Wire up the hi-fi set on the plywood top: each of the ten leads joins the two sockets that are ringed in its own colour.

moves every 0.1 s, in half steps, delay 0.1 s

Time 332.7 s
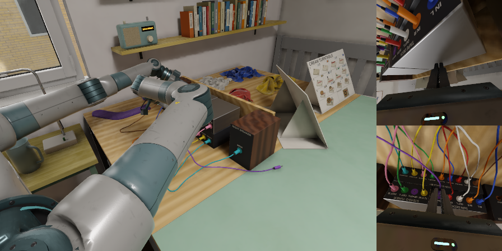C531 R485617467553574541438500579010e499558371 L506605503583556498503499600003e398569437

R509500513
R512500514
R513500513
R514500510
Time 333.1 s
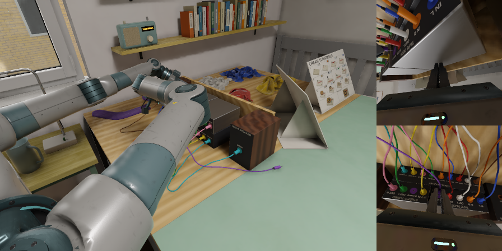C531 R486617469554574540440501580010e497558372 L506605503583556498503499600003e398569437

R512500507
hold
hold
hold
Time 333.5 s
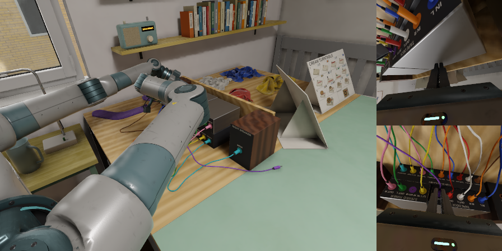C531 R488617470553575540440501580010e496558372 L506605503583556498503499600003e398569437

R511500505e497496502
R517500511
R522500514
R524500515
R521502513
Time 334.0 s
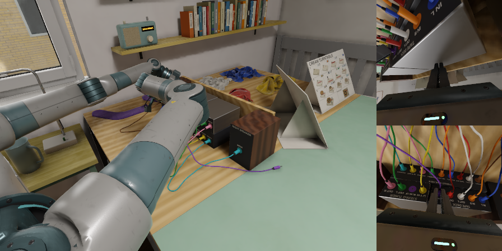C531 R489617471553575539440501580010e496558372 L506605502583556498503499600003e399569437

R517502511
R507502503
R498502497
R497502495
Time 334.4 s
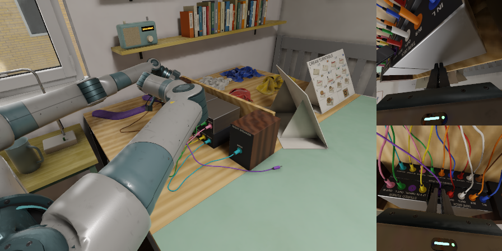C531 R490617472553575539440501580010e496558372 L506605502583556498503499600003e399569437

R497502495
R497502495
hold
hold
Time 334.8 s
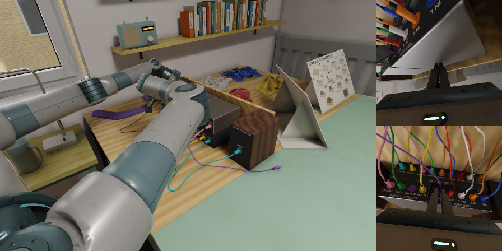C531 R490617472554574541440500580010e497558372 L507605503583556498503499600003e399569437

R502500499500500500500
hold
hold
hold
R502500499
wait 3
R502500499500500500511
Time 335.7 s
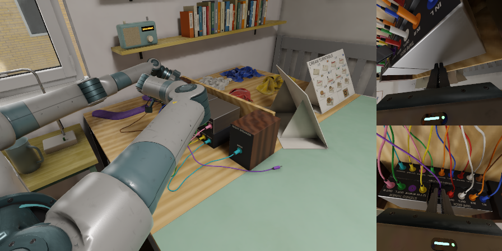C531 R490617472554574541440500580010e497558372 L506605503583556498503499600003e398569437

hold
hold
R493496493498500501500 L497524495
R478490481498500504500 L498504494
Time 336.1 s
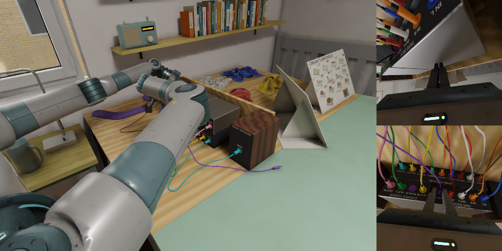C531 R490617471554573541440500580021e497558372 L506605503583556498503499600003e398569437

R454474463 L507482481499502510500
R436460444499502503512 L518458459501506512500
R447452420500500500500e527466487 L535442426502510513500
R480458395500498500500e562466471 L546442397504516517500
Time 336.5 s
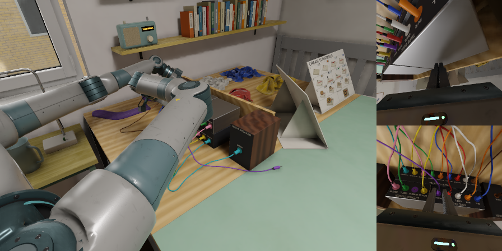C531 R482613466553575540440500580032e498556371 L508602500580560496505500600003e398567437

R526472384499494498500 L558460377503518519500
R564490383500494500500 L567476373503520522500
R584498388500494500500 L569498391501518519500
R590502389498494501500e616498422 L564524423e576490466
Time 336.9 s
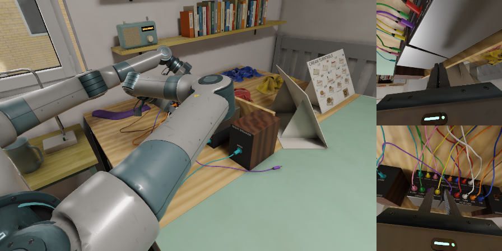C531 R486609448552574543437500578033e511550364 L518596481572568489515499599003e401561436

R588502391497494499500e612492413 L549542455
R588502391497494499500 L527550479
R588502391497494499500 L511544491
R588502391498494501500 L501534494
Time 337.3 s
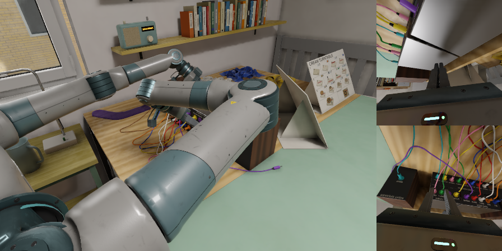C531 R500609430550574545434500575033e531549350 L526602474569571487519500598003e410561432

R588500391500494500500e595500386 L499526496
R588502391500494500500e591496377 L498522497
R588500391499492498500 L498526497
R589504392497492499500 L498534497
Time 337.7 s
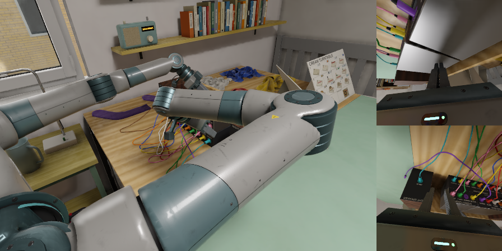C531 R515609411548574547431499572033e547549331 L527605473570570487519500598003e411564432

R589502395497494499500 L498536497
R590504397498494501500e560506349
R588504398498494501500e551508343
R588502398500494500500e544504331
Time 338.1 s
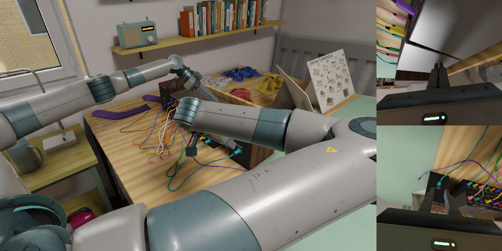C531 R530609393546574549427500569033e560550307 L527605473571569487519499598003e411565431

R587502396500494500500
R587502396499492498500
R591514420
R595530458500494500500
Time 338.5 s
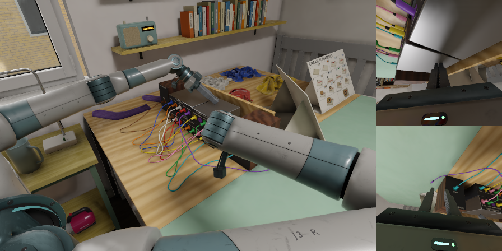C531 R543610377544574551425500566033e566551277 L527605473572569487519499598003e411565431

R595552509e498524451
R587564550
R578572578
R573574591
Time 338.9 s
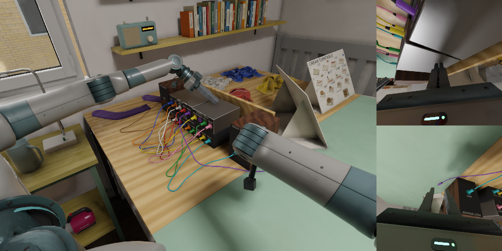C531 R559616374543574552423500564033e566556264 L527605473571569487519499598003e411565431

R568570587499500498500
R559562578e498524566
R544548559e498514554
R529532543
